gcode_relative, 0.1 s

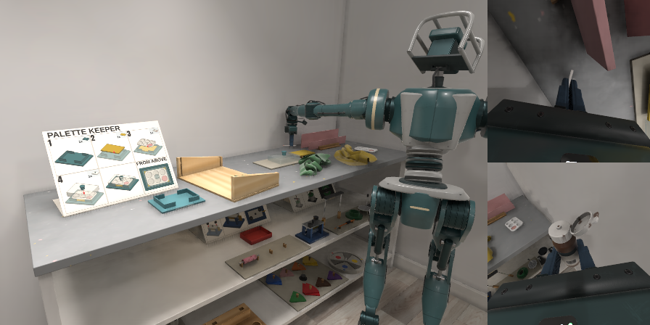R 454 -194 184, 72 50 -48, 57 -82 2, 30. L 368 725 32, 3 1 -100, -86 -50 -3, 3. Base. Camera -1435 57 447, 84 47 -27, 49 -87 0

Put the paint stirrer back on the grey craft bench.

T1 G91 G1 X0.0 Y0.0 Z0.0 A0.0 B0.0 C0.0 S29.3
T2 G91 G1 X0.6 Y0.5 Z-4.0 A0.0 B0.0 C0.0 S0.5
